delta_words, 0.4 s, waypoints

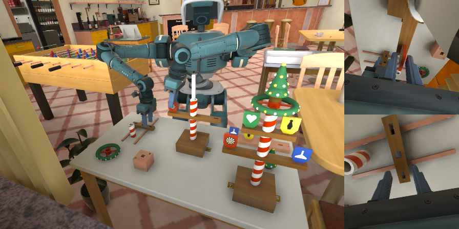R -151 501 814, -7 100 3, 43 1 90, 40. L -17 345 702, -20 98 7, -39 -1 -92, 18. Base. Camera 550, -3 49 87, 100 5 0

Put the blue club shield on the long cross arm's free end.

R right 0 L right 2 up 16 B500500500
